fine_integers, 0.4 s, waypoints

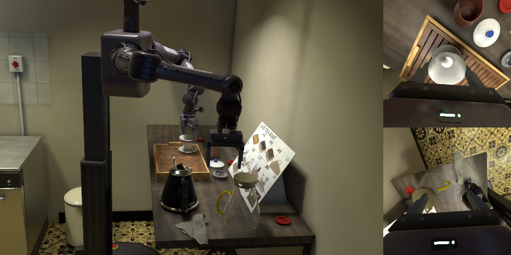R 475 -448 1115, 0 0 -100, -100 1 0, 98. L 326 184 976, 0 0 -100, 64 -77 0, 86. Base. Camera 379 -1665 1640, -2 95 -31, 100 4 6
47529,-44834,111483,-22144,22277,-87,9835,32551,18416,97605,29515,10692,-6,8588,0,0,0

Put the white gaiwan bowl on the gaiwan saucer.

47506,-44857,111477,-22084,22238,-87,9835,32743,18624,95805,29637,10612,10,7966,5,-18,0
